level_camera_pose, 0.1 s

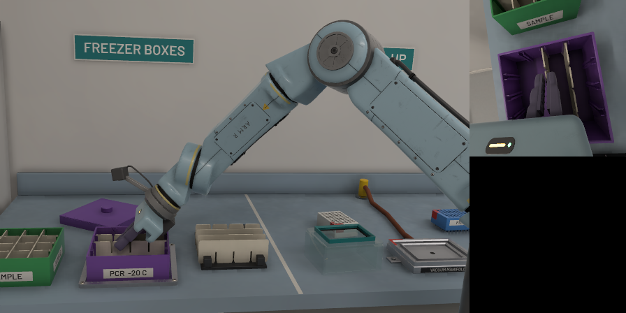R -192 370 873, -69 71 -10, -14 0 99, 5. Camera 419, 1 23 97, 100 -4 0
R452593468431571490486500599005

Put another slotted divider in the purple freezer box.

R452593468431571490486500599016
